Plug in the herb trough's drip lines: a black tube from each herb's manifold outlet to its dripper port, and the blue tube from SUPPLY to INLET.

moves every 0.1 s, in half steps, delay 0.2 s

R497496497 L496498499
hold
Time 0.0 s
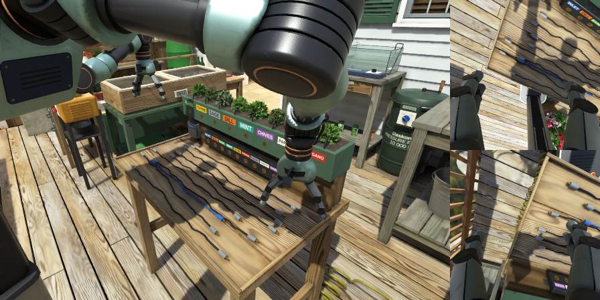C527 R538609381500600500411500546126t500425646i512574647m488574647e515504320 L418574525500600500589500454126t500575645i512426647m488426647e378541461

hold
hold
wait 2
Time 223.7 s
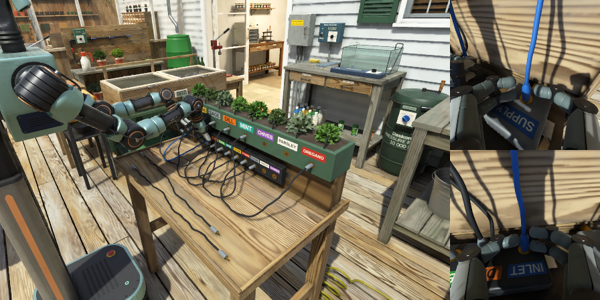C527 R471643546515596524435491576012t500485630i512513631m488513631e406597475 L448642574548585479445548568024t500521629i512480630m488480631e352596544

Ri500495500m500501499
Rt500501500i500499500m500499500
Rt500511495i500494496m500492497
Rt500519488i500487491m500484492
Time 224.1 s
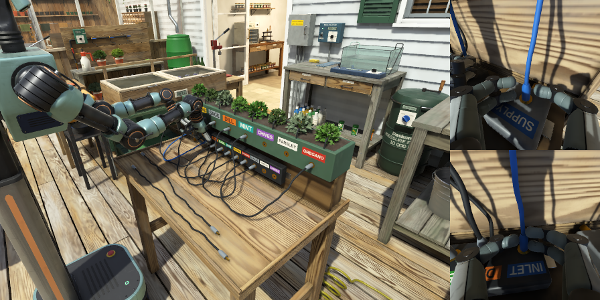C527 R471643546515596524435491576010t500483630i512508631m488511630e406597475 L448642574548585479445548568024t500521629i512480630m488480631e352596544

Rt500525481i500481486m500479486
Rt500521484i500483488m500481488
Rt500519487i500485490m500483490
Rt500520486i500484490m500482489
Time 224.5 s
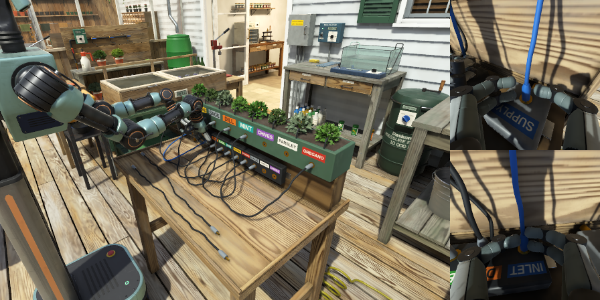C527 R471643546516596524435491576005t500486629i512507630m488510631e406597475 L448642574548585479445548568024t500521629i512480630m488480631e352596544

Rt500522484i500482488m500480488
hold
Rt500519487i500485490m500482490
Rt500521484i500483488m500480488
Rt500523482i500481487m500478486
Rt500524481i500480486
hold
Rm500477485
R502500501
R508498507
R516498511
R521498515
R523498515
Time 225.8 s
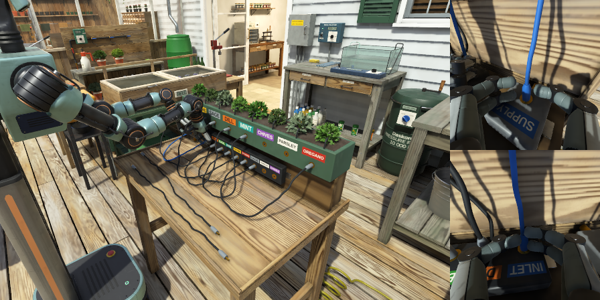C527 R471643546515596524435491576005t500486630i512507631m488510631e407596476 L447642573548585479445548569024t500521629i512480630m488480631e352596544

R521498515
R512498508
R502498499
R497498495
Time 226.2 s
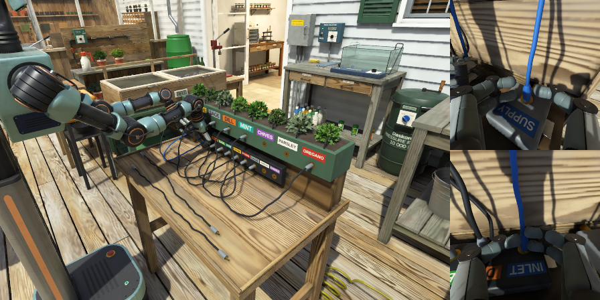C527 R471643546515596524435491576005t500486629i512507631m488510631e408594476 L447642573548585479445548569024t500521629i512480630m488480631e353595544

hold
R497498497
hold
Rt500524482i500481487m500478486
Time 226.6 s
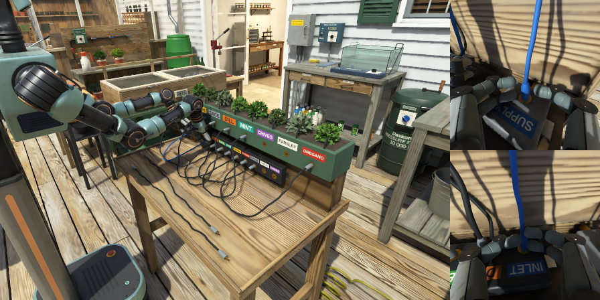C527 R471643546516596524435491576005t500486630i512507631m488510631e406597475 L448642574548585479445548568024t500521629i512480630m488480631e353596544

Rt500521484i500483488m500481487
Rt500511492i500495495m500492494
Rt500498498i500508499m500505498
Rt500492501i500513500m500510499
Rt500491502i500513500m500511500
Rt500491501i500509501m500508501
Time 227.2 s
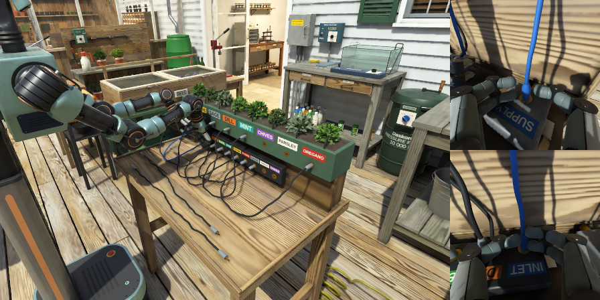C527 R471643546515596524435491576006t500486629i512509630m488511631e406597475 L448642574548585479445548568024t500521629i512480630m488480631e352596544

Ri500503500m500503500
R501498498t500496499
Rm500499500
hold
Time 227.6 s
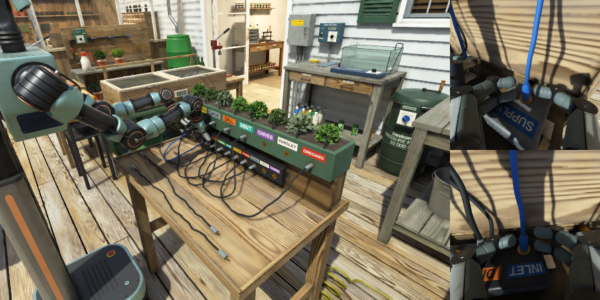C527 R470643546515596524435491576025t500478629i512521631m488521631e406597475 L448642574548585479445548568024t500521629i512480630m488480631e352596544

Rt500498501
hold
R501494496 L498494499
R500486494t500499502 L493486502
R493472488 L479476506
R483452480502500501500 L461468511
R474436475505500504500t500499501 L447462516
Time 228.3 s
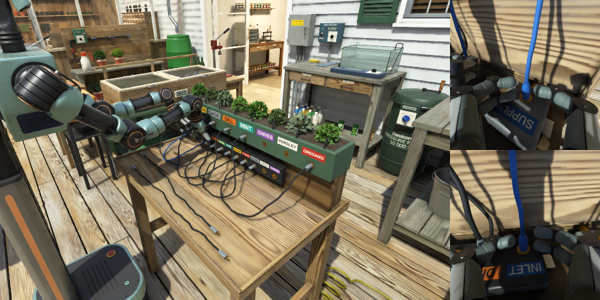C527 R470643546515596524435491576025t500478629i512521631m488520630e406597475 L447641574548585479445548568024t500521629i512480630m488480631e352596544

R473424477507500504500 L438458519
R480414482t500501500 L447448516
R490408491 L469432507
R499398498498498499500 L489414501
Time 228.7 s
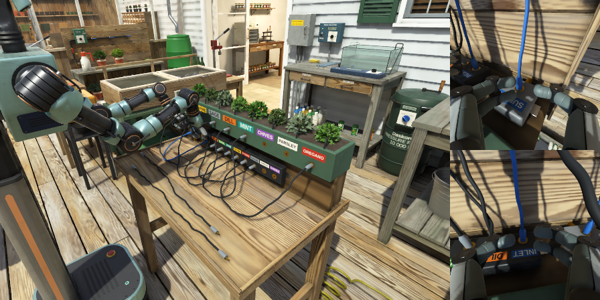C527 R466632542513595527436487576026t500477631i512520631m488520630e402600474 L438634578548585479445548568024t500521629i512480630m488480631e347601544

R501394498499498498500t500500499m500503500 L497408497
R496396493501500496500m500505501 L497406495
R494404486506506495500m500506501 L494406498
R496432472509514497500m500507501 L485420502499496502500
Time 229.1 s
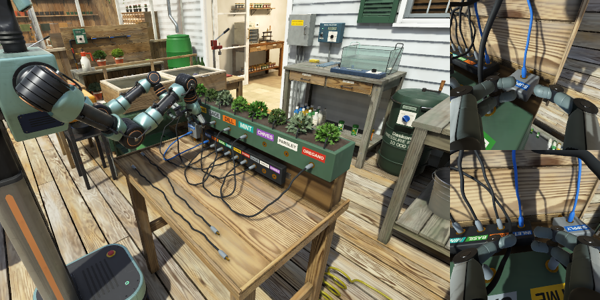C527 R465614541514596525435490576022t500479630i512520631m488516630e405595479 L434617579548585479445548568024t500521629i512480630m488480631e348598547

R498470451513526498500m500506501 L471444506501488504500
R501508435511534499500m500501500 L459474504500478506500
R502518432509538498500m500498500 L454498501500470508500
R502518432505538497500 L452514500499464510500
